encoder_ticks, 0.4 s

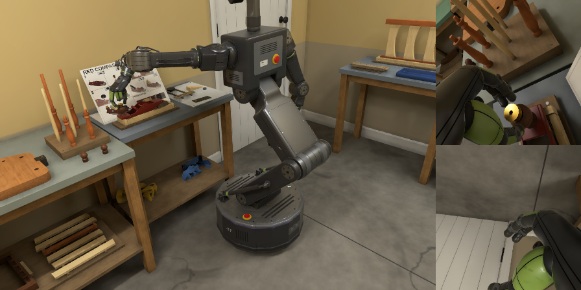R joints -10 26 -70 51 -68 -64 -11, 181 -361 434, 81 -59 4, 15 13 -98, 70, tips 15 5 124, 24 89 125, 6 90 126, -10 40 66, -22 39 60. L joints 105 67 -115 92 64 -100 123, 450 515 880, 0 1 -100, 16 -99 -1, 33, tips 15 -23 124, 23 -71 126, 6 -71 126, -10 -40 66, -22 -40 59. Torso joints 341. Base. Camera -1033 1173 1443, 67 -57 -48, -68 -73 -7
1930,2344,1251,2625,1279,1320,1920,70,15,5,124,24,89,125,6,90,126,-10,40,66,-22,39,60,3247,2808,741,3095,2778,913,3445,33,15,-23,124,23,-71,126,6,-71,126,-10,-40,66,-22,-40,59,341,0,0,2048

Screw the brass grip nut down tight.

1929,2345,1252,2626,1279,1320,1920,70,15,4,125,24,89,126,6,90,126,-10,40,66,-21,39,60,3179,2670,776,2811,2983,767,3741,33,15,-23,125,23,-71,126,6,-71,126,-10,-40,66,-22,-40,60,341,0,0,2048
